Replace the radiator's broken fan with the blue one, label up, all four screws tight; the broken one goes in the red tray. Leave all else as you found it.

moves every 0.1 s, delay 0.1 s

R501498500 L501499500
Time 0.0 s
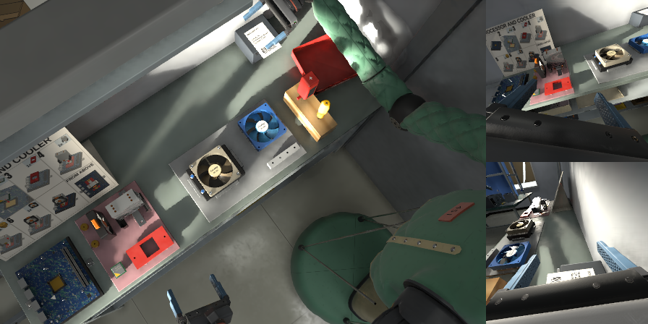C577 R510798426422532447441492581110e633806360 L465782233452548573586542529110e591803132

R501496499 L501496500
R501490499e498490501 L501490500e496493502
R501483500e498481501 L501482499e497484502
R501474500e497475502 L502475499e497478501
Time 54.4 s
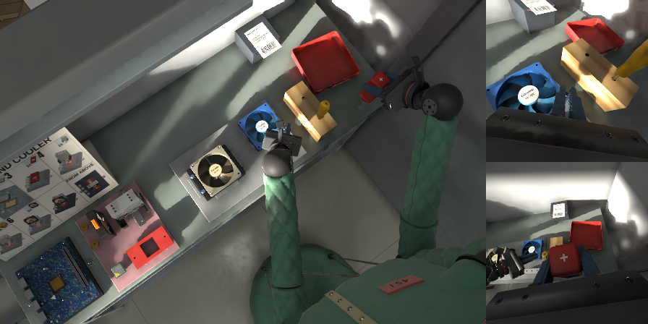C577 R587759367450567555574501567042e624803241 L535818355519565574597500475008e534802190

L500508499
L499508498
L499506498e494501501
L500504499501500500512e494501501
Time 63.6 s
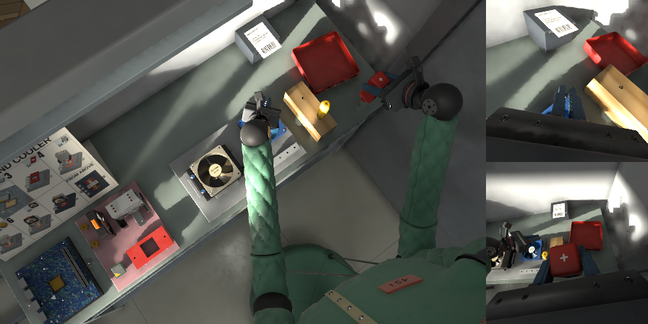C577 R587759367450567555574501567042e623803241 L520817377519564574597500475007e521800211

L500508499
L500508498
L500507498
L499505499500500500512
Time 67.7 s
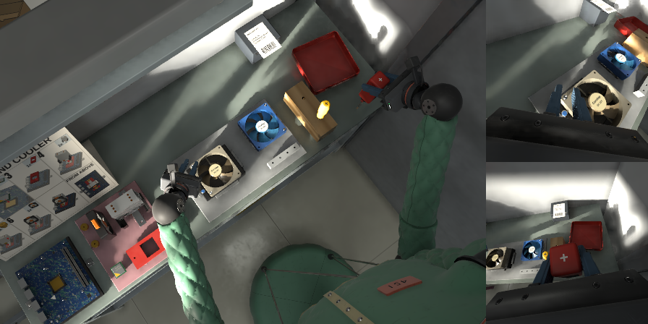C577 R587759367450567555574500567042e624803241 L460814323519564574597500475019e490799165

L501505499
L501503499
hold
hold
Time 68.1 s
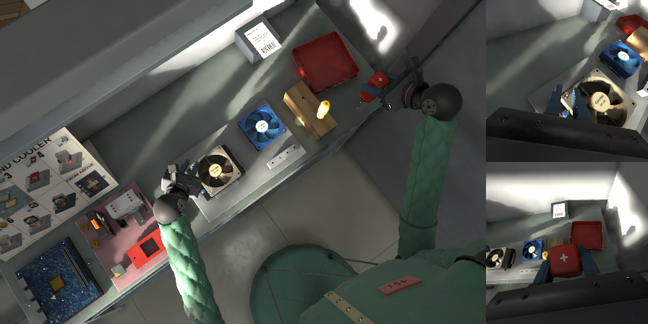C577 R587759367450567555574500567042e624803241 L460817323519564574597500475019e491800165

L500499499500500500480
hold
hold
hold
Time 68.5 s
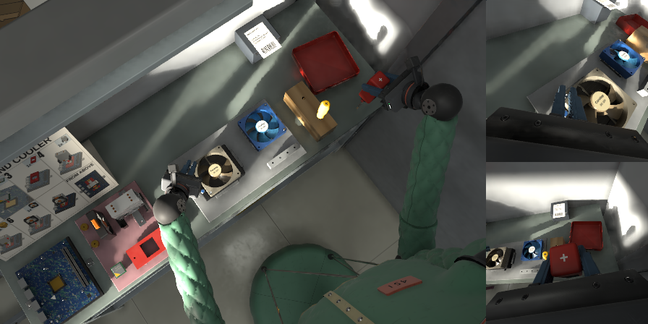C577 R587759367450567555574500567042e624803241 L460817323519564574597500475008e491800165

hold
L501496499
L501493499
hold
hold
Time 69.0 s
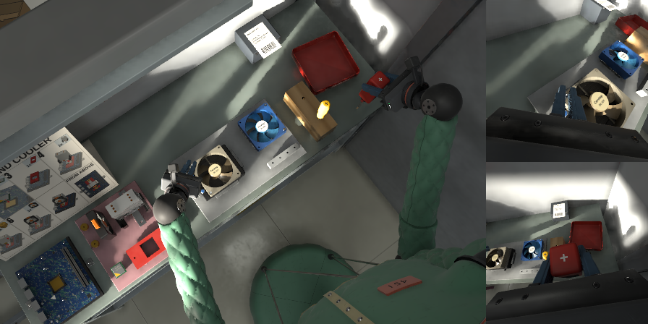C577 R587759367450567555574500567042e624803241 L460816323519564574597500475008e491800165

hold
L500494500
L500489500
L501485499
L501484499
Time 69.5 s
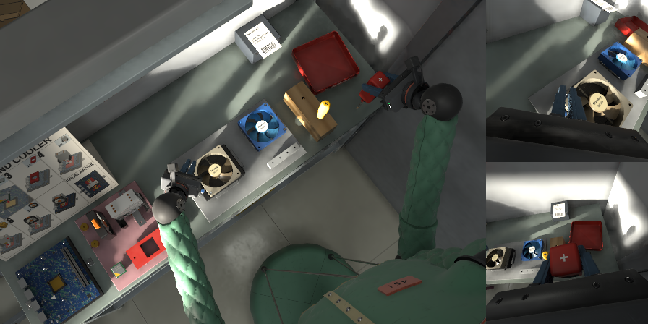C577 R587759367450567555574500567042e624803241 L460814323519564574597500475008e491800165

L500486499
L502489501
L508491507
L516493514
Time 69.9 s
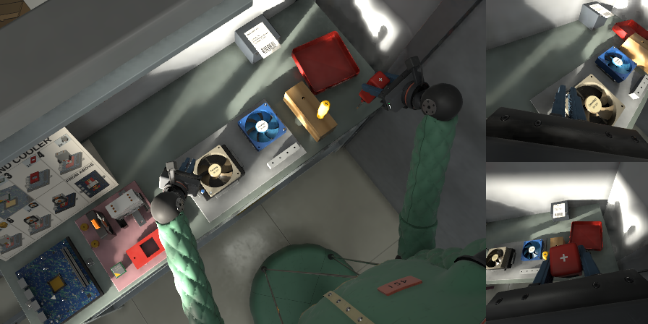C577 R587759367450567555574500567042e624803241 L460809323519564574597500475008e490800166

L525497523e509504524
L532503531
L535505534
L535505534
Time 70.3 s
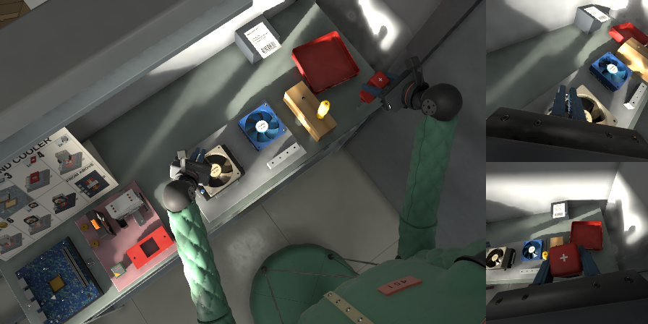C577 R587759367450567555574500567042e624803241 L470808333519564574597500475008e495801175

L536505534e519503532
L535504533
L534505532
L533505532
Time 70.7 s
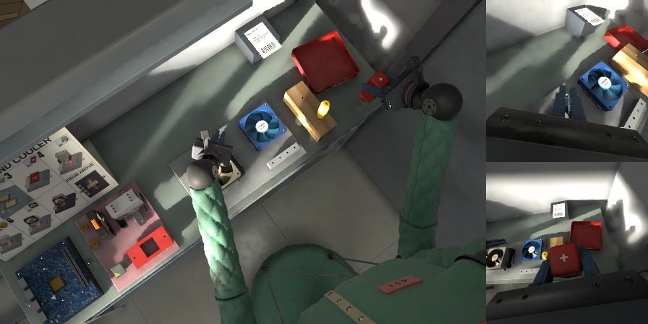C577 R587759367450567555574500567042e624803241 L485811347519565574597500475008e504803187

L530506529e515498528
L526506524
L514505513
L506504504
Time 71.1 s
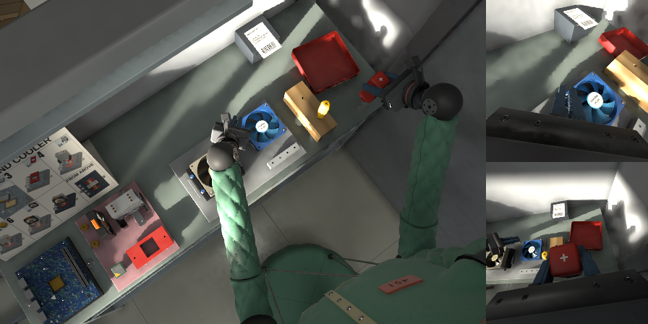C577 R587759367450567555574501567042e624803241 L497814360519565574597500475008e512802198

L501502499
hold
hold
hold
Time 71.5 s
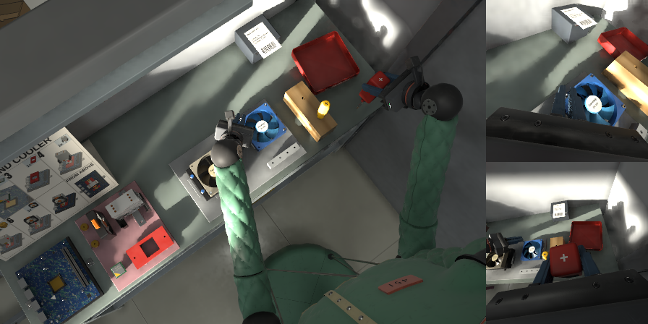C577 R587759367450567555574500567042e624803241 L499815362519564574597500475008e513802199

L500500499
hold
L499501499
L499501499
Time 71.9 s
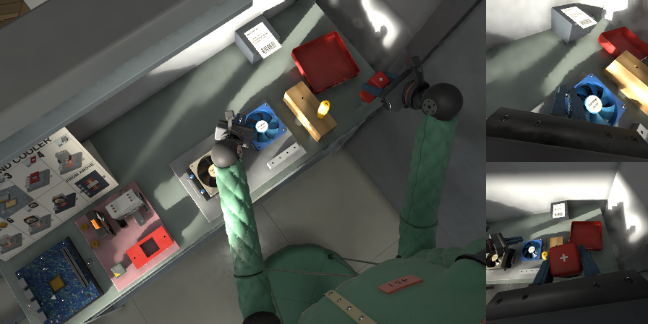C577 R587759367450567555574501567042e624803241 L499816362519564574597500475008e513802199

L499501499
L500502499
hold
hold
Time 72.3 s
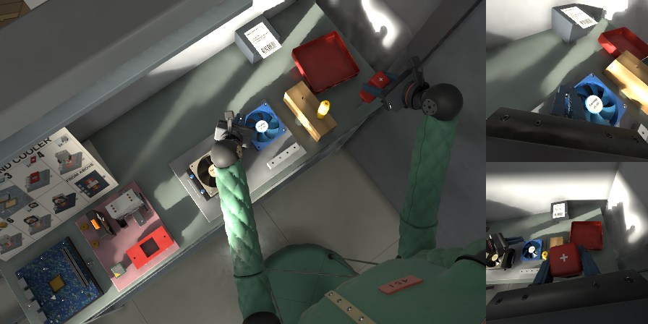C577 R587759367450567555574500567042e624803241 L499816362519564574597500475008e513802199

L500500499
L500497499
L500497500
hold
L500499500
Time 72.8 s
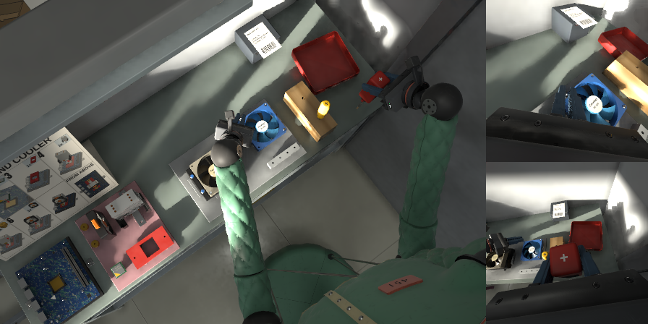C577 R587759367450567555574501567042e624803241 L499816362519564574597500475008e513802199

L500501499
L500502499
L500502498
hold
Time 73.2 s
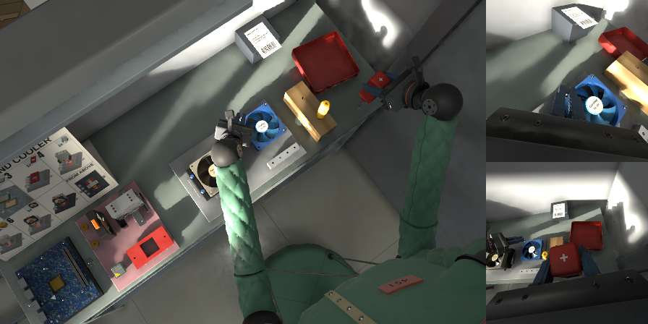C577 R587759367450567555574500567042e624803241 L499816362519564574597500475008e514802200

hold
L500500499
L500497498
L499497497
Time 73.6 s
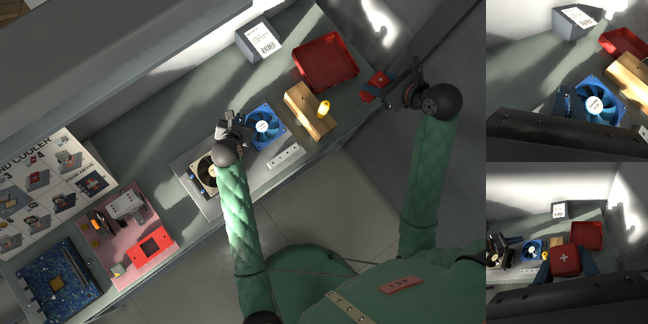C577 R587759367450567555574501567042e624803241 L499816362519564574597500475008e514802200

L499498496
L499500496
L499500497
L499501499
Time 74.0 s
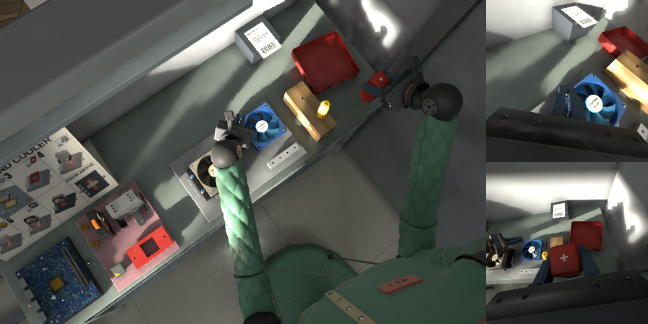C577 R587759367450567555574500567042e624803241 L499816361519564574597500475008e514802199

L500501499
L500500499
hold
hold
hold
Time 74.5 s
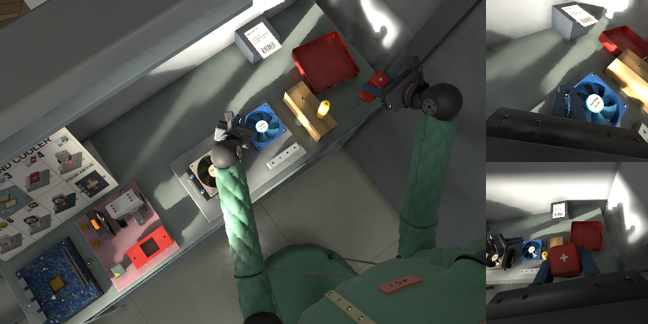C577 R587759367450567555574500567042e624803241 L499817361519564574597500475008e514802199

hold
hold
L499499498
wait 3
L499502499
L499505499
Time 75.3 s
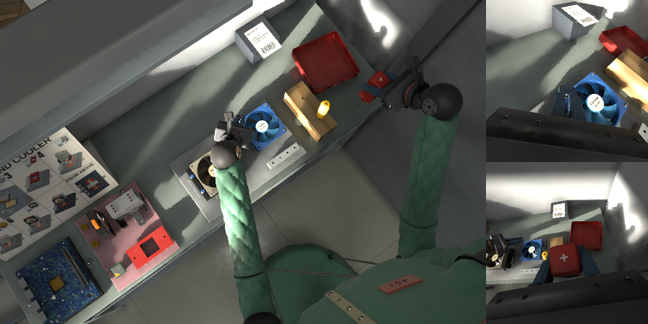C577 R587759367450567555574501567042e624803241 L499817361519564574597500475008e514802199

L500507499e495500501
L500508498
L500507498
L499505499500500500512
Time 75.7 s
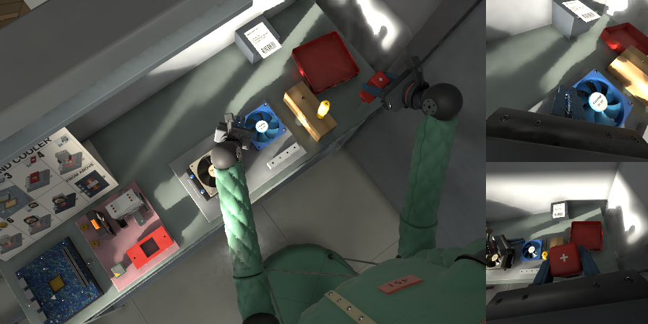C577 R587759367450567555574501567042e624803241 L499821361519564574597500475008e513802198

hold
hold
L500499498
L500498498
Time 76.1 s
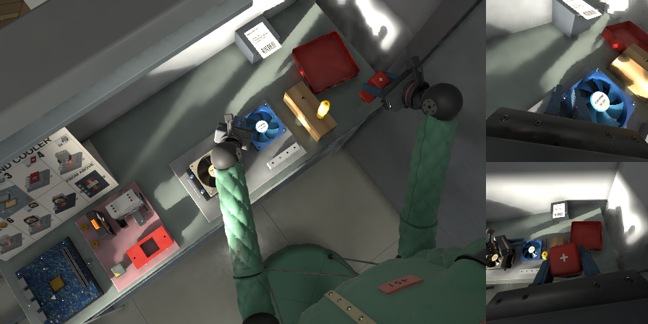C577 R587759367450567555574501567042e624803241 L499822361519565574597500475020e513802198

L500496498
L499493497
L496489489
L492486479
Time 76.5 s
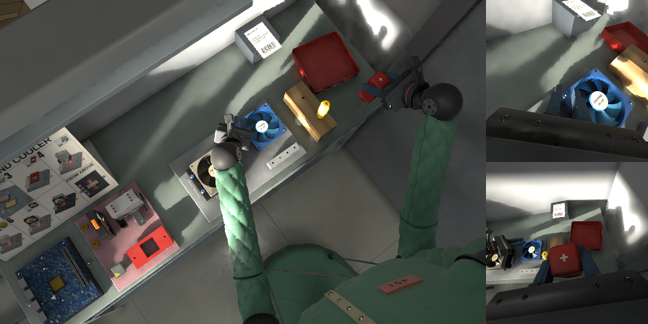C577 R587759367450567555574501567042e624803241 L498820360519565574597500475020e513803196

L488485466
L484486456e488501464
L482487451e485500459
L482489451e486499459
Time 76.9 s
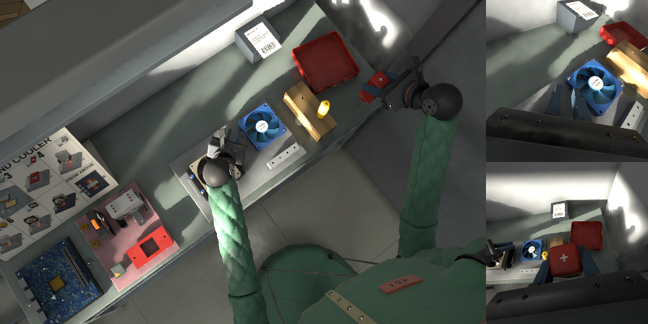C577 R587759367450567555574501567042e624803241 L493815346519565574597500475020e511803186

L482493450
L481496449
L482498449
L481498450e486490453
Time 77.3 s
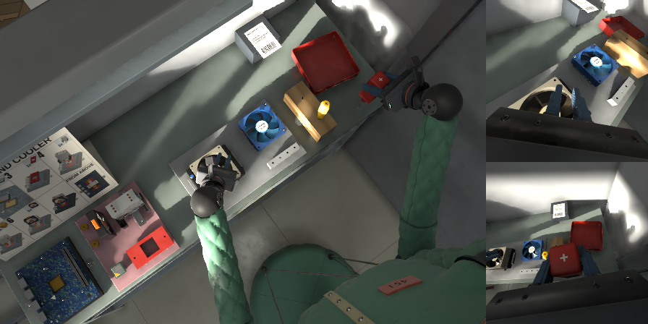C577 R587759367450567555574500567042e624803241 L485813325519565574597500475020e506802167

L482499451e485488453
L483499454
L487500465
L492499477
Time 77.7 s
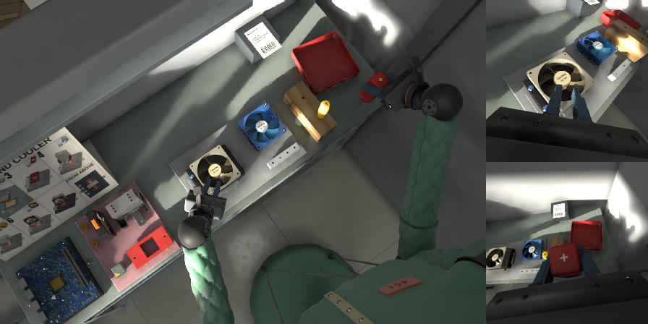C577 R587759367450567555574500567042e624803241 L477812305519565574597500475020e501797147

L497499489
L500499497
hold
hold
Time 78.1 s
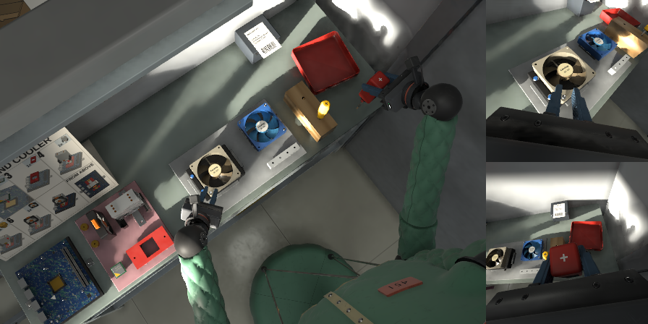C577 R587759367450567555574500567042e623803241 L476813301519565574597500475020e500795141

hold
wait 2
L502499499
hold
hold
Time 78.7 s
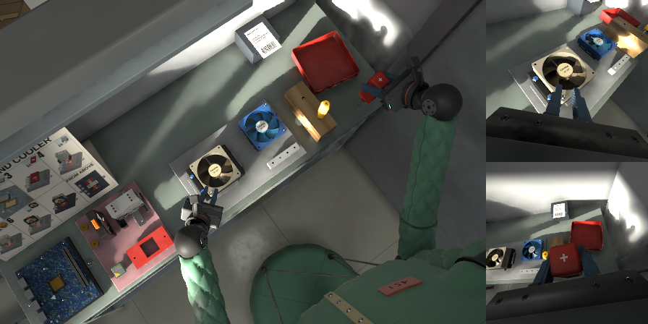C577 R587759367450567555574500567042e623803241 L476813301519565574597500475020e501795141

hold
L499502499
L498505499
L499508499
L500508499
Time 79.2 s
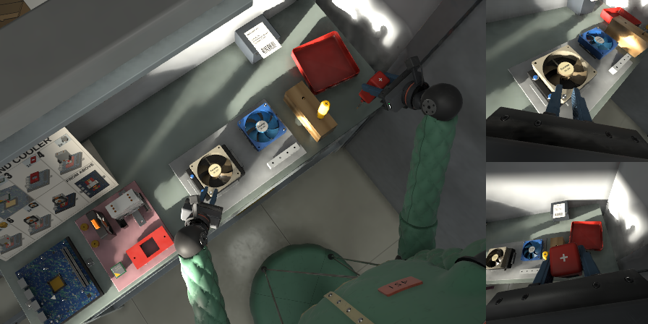C577 R587759367450567555574500567042e623803241 L476814301519564574597500475020e501795141

L501506499
L501503499
hold
L500499499
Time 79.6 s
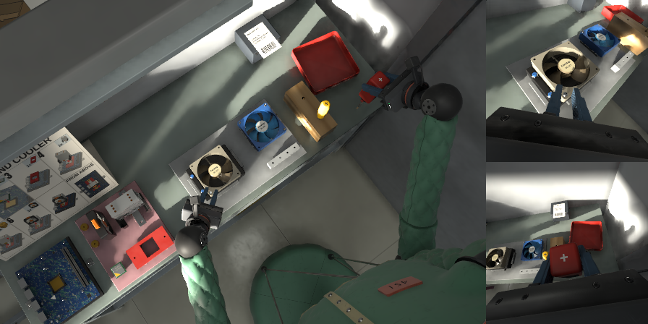C577 R587759367450567555574500567042e624803241 L476817301519565574597500475020e501795140

L500499499500500500480
hold
hold
hold
hold
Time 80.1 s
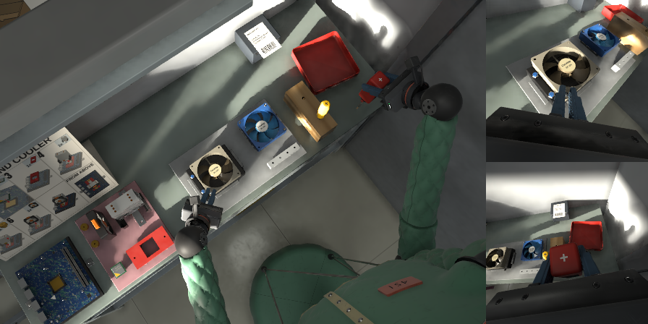C577 R587759367450567555574500567042e624803241 L476817301519565574597500475008e501795140

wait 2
L500495500
L500493500
L501494499
hold
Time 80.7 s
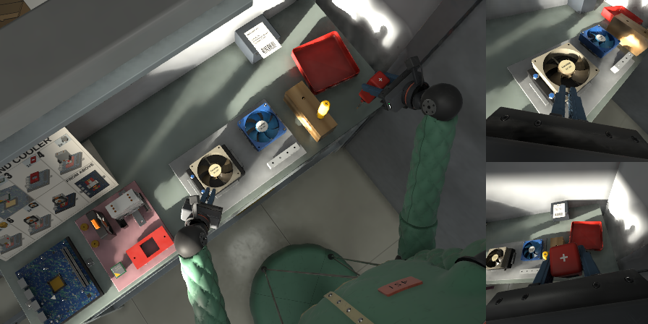C577 R587759367450567555574500567042e624803241 L476816301519565574597500475008e501795141

hold
hold
L500495499
L500490499
L500486500e493500502
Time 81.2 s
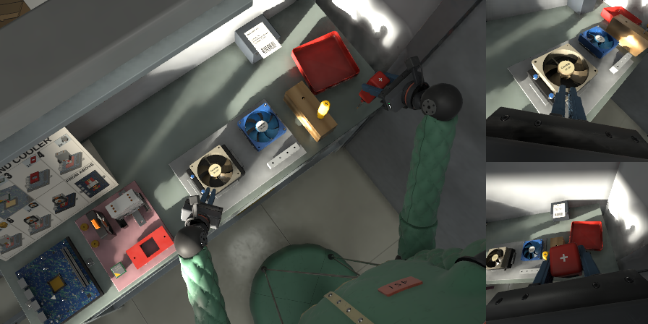C577 R587759367450567555574500567042e624803241 L476814301519565574597500475008e501795141

L501484500e493500503
L501485499e496501503
L502489500
L508490507
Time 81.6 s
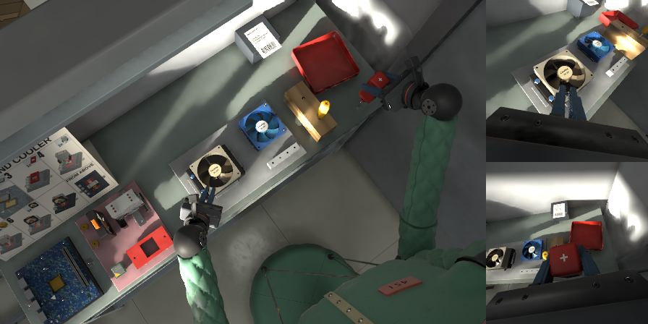C577 R587759367450567555574500567042e624803241 L476809301519565574597500475008e499795141

L516490516
L526493525
L532496531e518510532
L535498534e520510535
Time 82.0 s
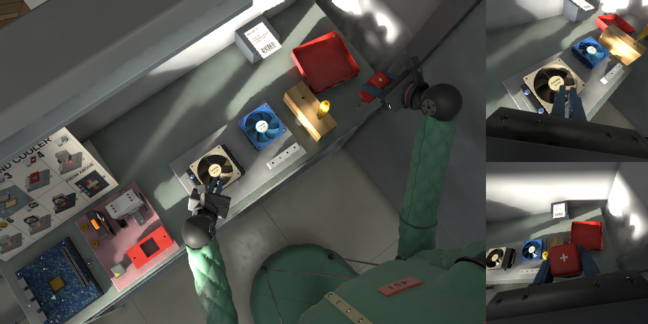C577 R586759367450567555574500567042e624803241 L484806309519565574597500475008e503798148

L535499535e521509536
L535502534
L534504533
L534509533e523504532
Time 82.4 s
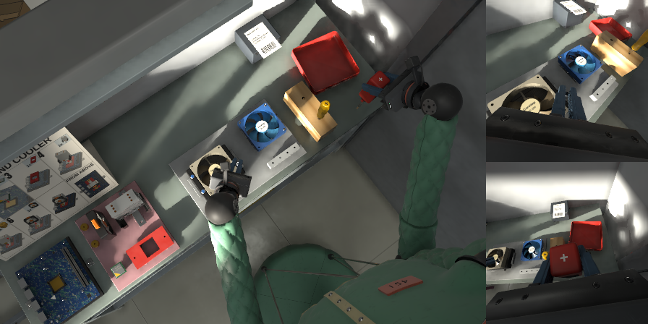C577 R587759367450567555574500567042e624803241 L498807324519565574597500475008e513801162

L533511532e519503530
L529513528
L523513522
L514510513
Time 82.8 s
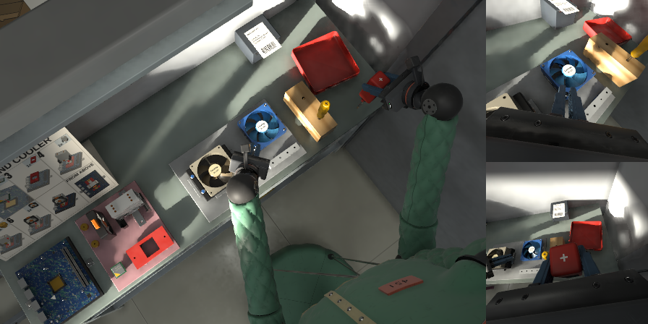C577 R587759367450567555574501567042e624803241 L511813337519565574597500475008e522802174

L506506505
hold
L500500498
hold
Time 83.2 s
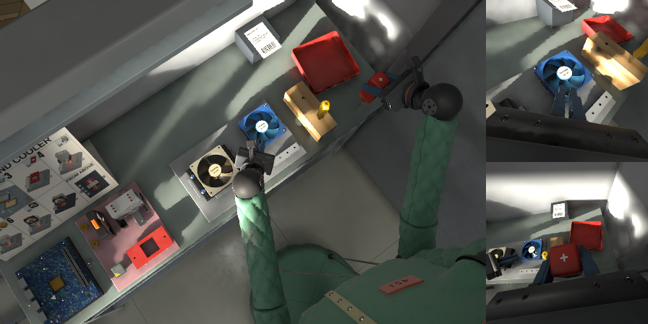C577 R587759367450567555574500567042e623803241 L514815340519565574597500475008e525802177

hold
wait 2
L499498499
L498498499
hold
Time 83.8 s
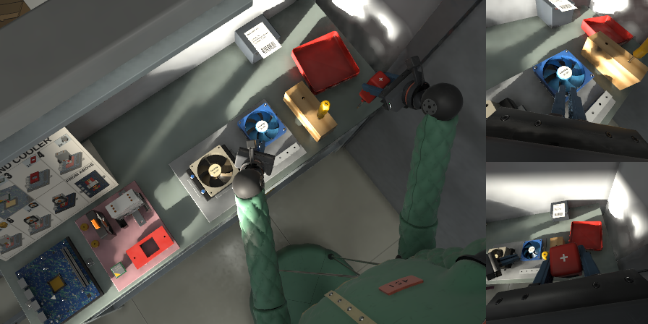C577 R587759367450567555574501567042e624803241 L514815340519565574597500475008e526802177

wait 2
L500500498
L499501497
L499502498
hold
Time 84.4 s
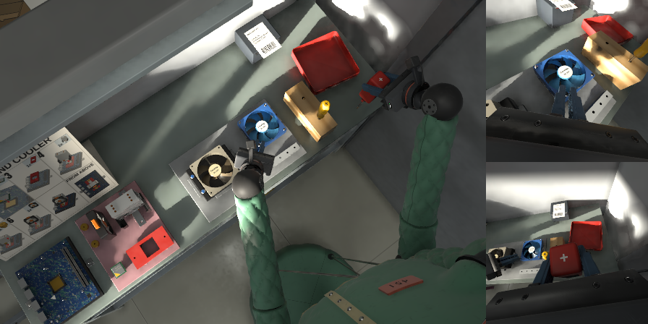C577 R587759367450567555574501567042e623803241 L514816339519565574597500475008e525802177

L500501499
L500501498
L500501498
hold
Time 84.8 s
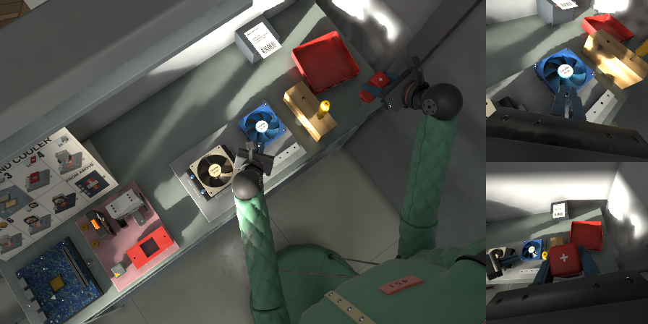C577 R587759367450567555574501567042e623803241 L514817339519565574597500475008e525802176

hold
hold
L499502499
L499505499
L500508499e494501500
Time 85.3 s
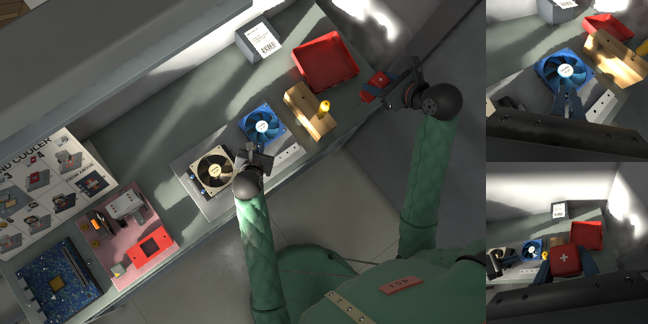C577 R587759367450567555574501567042e623803241 L514818339519565574597500475008e525802176

L500508499e494501500
L499507499e497500500
L500505499501500500512e499500501
Le499500501
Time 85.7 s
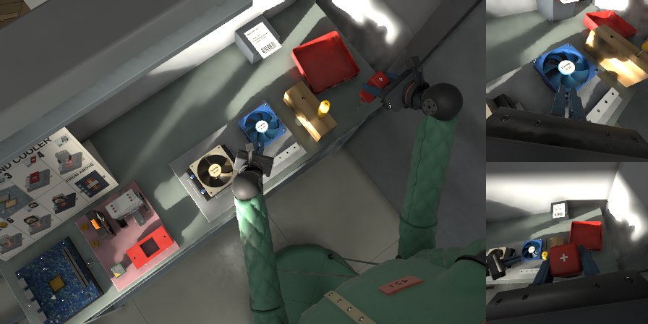C577 R587759367450567555574500567042e623803241 L514821339519565574597500475008e524802176

hold
hold
hold
L499497498
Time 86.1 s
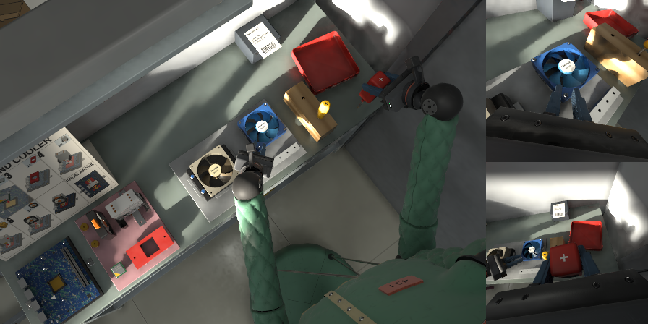C577 R587759367450567555574501567042e623803241 L514822339519564574597500475020e524802175

L498494498
L493490496499500500500
L485487494499500500504
L473487490498499500500
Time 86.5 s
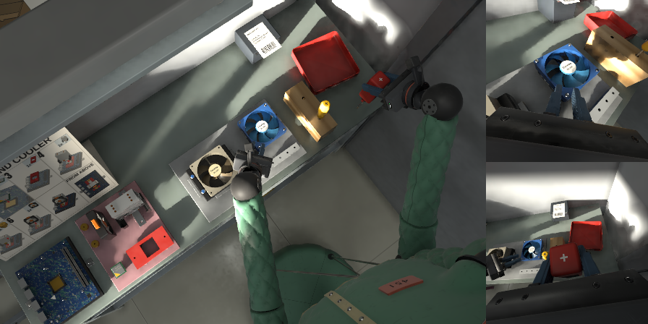C577 R587759367450567555574501567042e623803241 L512820339519565574597500475020e524802175

L464488487497498501503
L458488485497497501500e476501498
L456490485497497501503e472500497
L453492484497498501500
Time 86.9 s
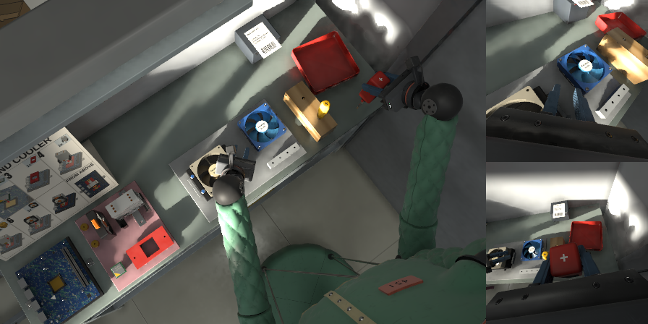C577 R587759367450567555574501567042e623803241 L497815334516568572598500478029e517803174

L454495484497498500503
L454499483496497500500e473499497
L455499484496497501503e473498497
L457499485497498501500e474497497
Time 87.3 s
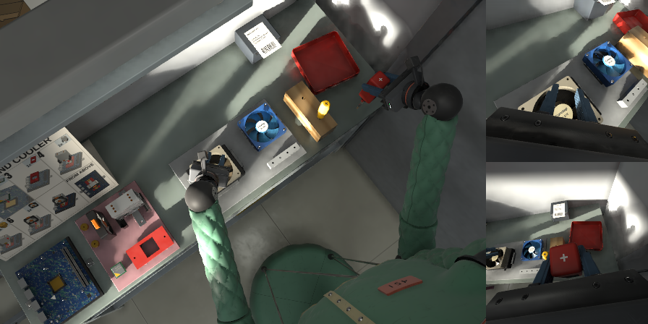C577 R587759367450567555574500567042e624803241 L477814327513572569598500481035e506802172

L459499486497498501500e476497497
L469499489
L482499493499499500500
L492499496
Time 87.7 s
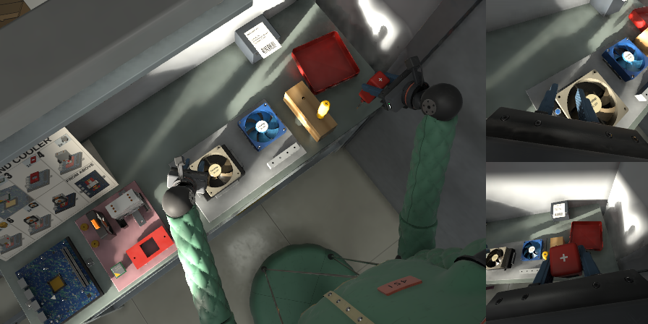C577 R587759367450567555574500567042e624803241 L462814323511574567599500484035e496801170

hold
hold
hold
hold
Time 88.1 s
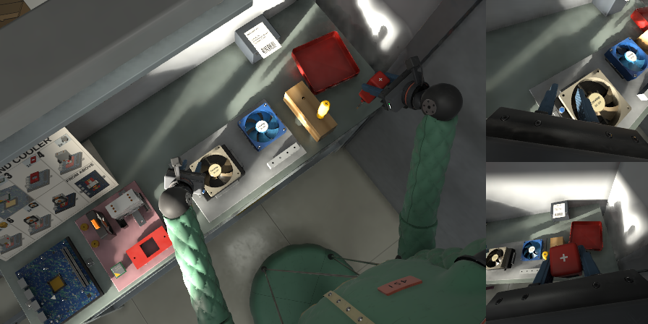C577 R587759367450567555574500567042e624803241 L461814322511574566599500484035e495801169

hold
hold
L501499499
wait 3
L501501499
L501505499
L500510500
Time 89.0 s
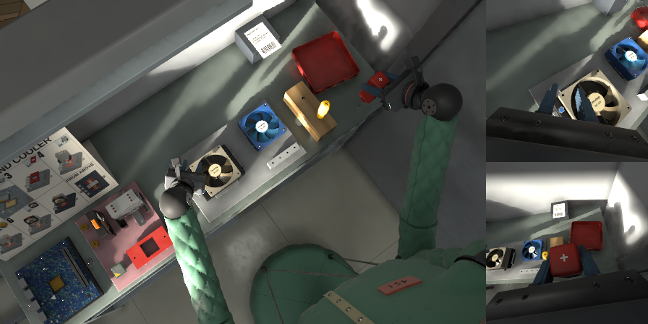C577 R587759367450567555574500567042e624803241 L461815322511574566599500484035e495801169

L500512500500499501500
L500510499
L501507499
L500503499
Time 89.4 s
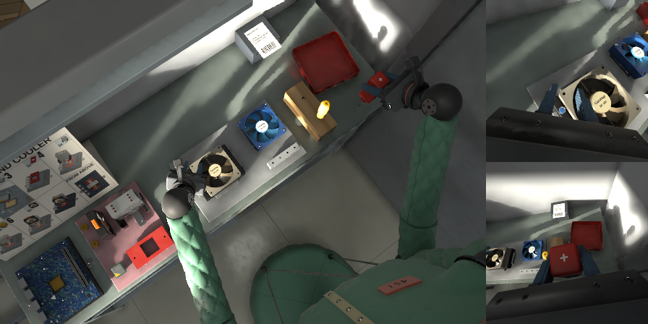C577 R587759367450567555574500567042e624803241 L461820322510574566599501485035e497801169

hold
hold
L500499499500500500465
hold
hold
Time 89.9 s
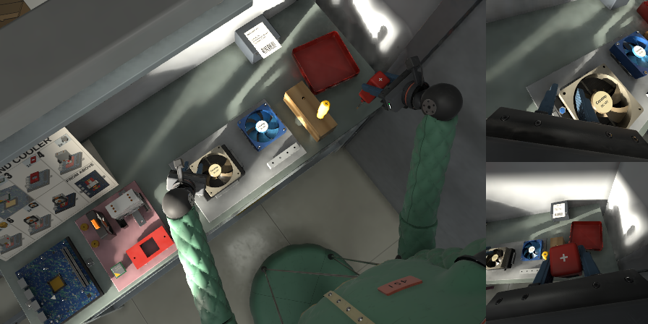C577 R587759367450567555574500567042e624803241 L461821322510574566599500485031e497801169

hold
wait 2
L501497499
L501495499
L500489499e494500503
